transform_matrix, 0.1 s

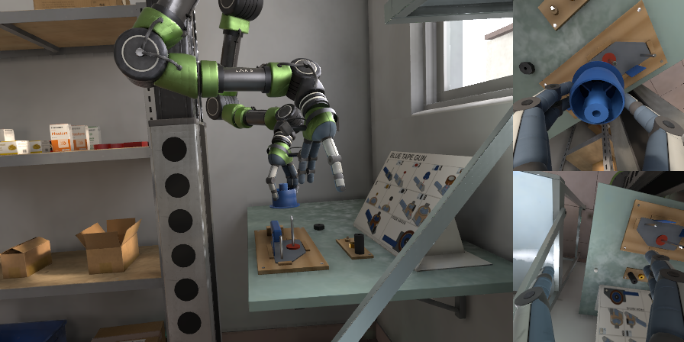R 216 -269 242, 0 0 -100, -26 96 0, 126, tips 0 -75 146, 12 74 147, -12 74 147. L 167 18 171, 3 -3 -100, -66 -75 0, 65, tips 0 40 145, 12 -42 147, -12 -41 146. Base. Camera 53 -958 338, 4 99 -10, 100 -4 -6
right matrix: -0.964 -0.264 0.001 0.216 -0.264 0.964 0.000 -0.269 -0.001 0.000 -1.000 0.242; gripper: 0.126; thumb: 0.000 -0.075 0.146; index: 0.012 0.074 0.147; middle: -0.012 0.074 0.147
left matrix: 0.748 -0.663 0.026 0.167 -0.663 -0.748 -0.028 0.018 0.038 0.004 -0.999 0.171; gripper: 0.065; thumb: 0.000 0.040 0.145; index: 0.012 -0.042 0.147; middle: -0.012 -0.041 0.146
base: 0.000 0.000 0.000

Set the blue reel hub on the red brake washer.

right matrix: -0.964 -0.264 0.001 0.216 -0.264 0.964 -0.001 -0.269 0.000 -0.001 -1.000 0.242
left matrix: 0.852 -0.523 0.001 0.160 -0.523 -0.852 -0.012 -0.014 0.007 0.010 -1.000 0.167; gripper: 0.050; thumb: 0.000 0.011 0.137; index: 0.012 -0.015 0.142; middle: -0.012 -0.015 0.141
